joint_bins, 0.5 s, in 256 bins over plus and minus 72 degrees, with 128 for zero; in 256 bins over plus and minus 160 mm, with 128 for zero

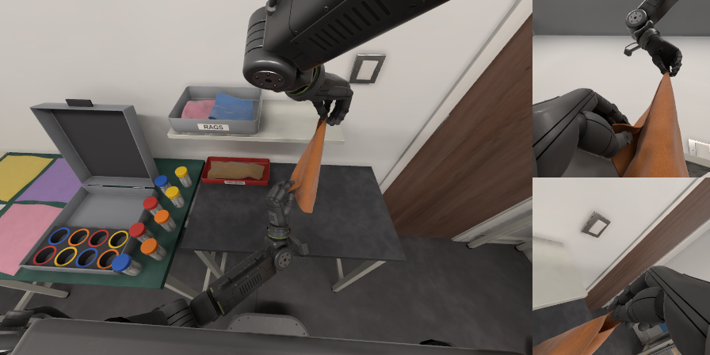R joints 154 -5 -141 104 112 -78 127, 491 -96 471, 14 -22 -97, 53 -81 26, 0, tips 12 38 105, 19 43 106, 2 40 106, -10 38 102, -23 40 92. L joints 6 2 -50 81 42 68 -4, 458 -46 271, 84 -47 29, -7 -62 -78, 0, tips 14 -36 102, 19 -46 105, 4 -44 104, -11 -41 102, -23 -42 91. Torso joints 845. Base. Camera 129 5 709, 63 4 -78, 6 -100 0

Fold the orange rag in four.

126 152 132 151 94 137 127 0 128 128 128 128 128 128 128 128 128 128 128 128 128 128 128 126 141 127 143 125 116 123 0 128 128 128 128 128 128 128 128 128 128 128 128 128 128 128 128 128 128 128
